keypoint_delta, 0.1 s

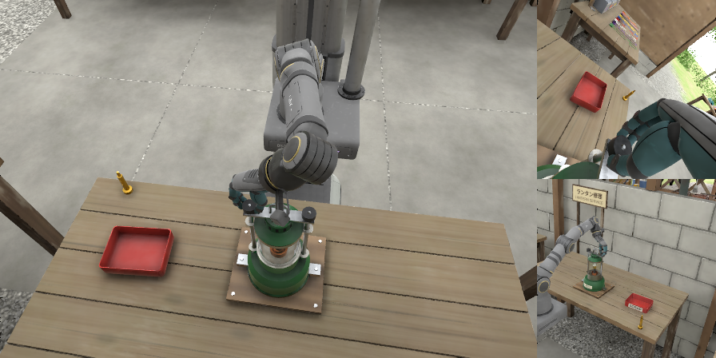R -49 579 369, -1 100 0, -89 -1 46, 20, tips 12 23 104, 18 55 105, 3 55 104. Base. Camera 868, -2 80 60, 100 2 0

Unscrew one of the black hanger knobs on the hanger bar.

R499500501491500511513500488t503517495i500488496m500495498 B500500500
